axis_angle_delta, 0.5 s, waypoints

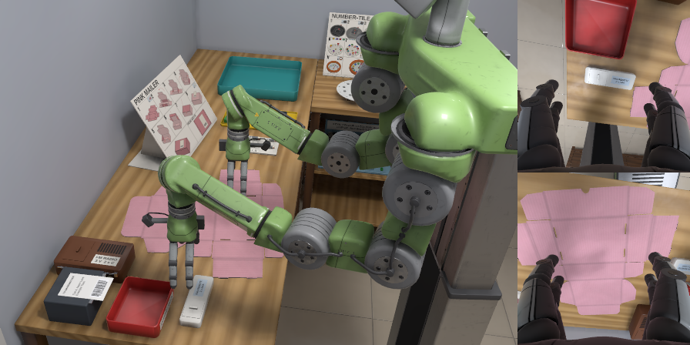R 412 -331 173, 0 0 -100, 0 100 0, 126, tips 18 -74 147, 18 74 147, -18 74 147, -18 -74 147. L 524 5 173, 0 0 -100, 0 -100 0, 126, tips 18 74 147, 18 -74 147, -18 -74 147, -18 74 147. Base. Camera 367 932 1070, -1 -82 -57, -100 -1 3

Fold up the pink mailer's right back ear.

right position: 0.0 -0.1 0.0; rotation: 1.00 0.05 -0.05 0.1
left position: 0.0 -0.1 0.0; rotation: 0.99 0.11 0.00 0.1
base: -1.9 -11.4 0.3
